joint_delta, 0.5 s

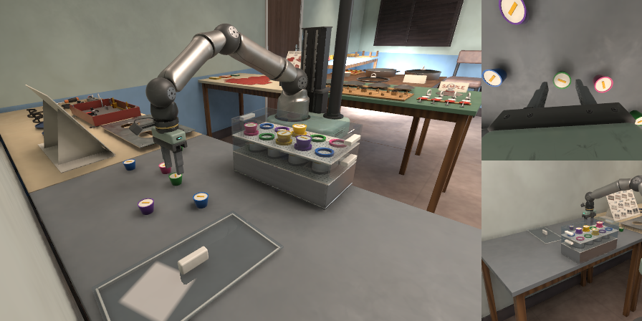R joints 17 57 35 67 -32 66 19, 697 12 60, 0 0 -100, -1 -100 0, 55. Torso joints 472. Base. Camera 1042 649 405, -64 -64 -43, -69 72 -4

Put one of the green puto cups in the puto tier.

R500505496506498488502500 B500500500
